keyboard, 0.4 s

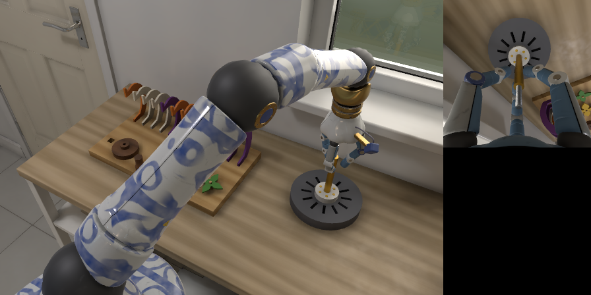R 248 668 668, 2 100 0, -100 2 8, 23, tips 0 -19 147, 17 10 146, -17 10 147. Base. Camera 816, -1 68 73, 100 2 0

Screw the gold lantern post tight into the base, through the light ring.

> k1 q23
